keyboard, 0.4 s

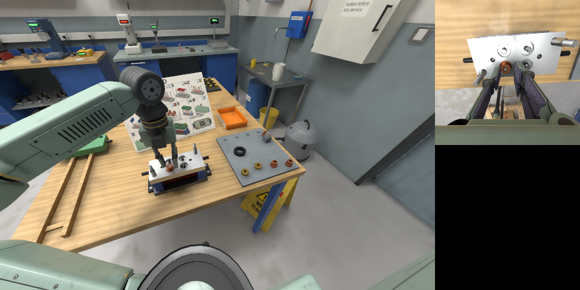R -160 363 317, 0 100 0, 97 0 26, 26. Base. Camera 495, 0 68 74, 100 0 0

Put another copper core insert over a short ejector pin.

> d84 r7 w16 i1 z10
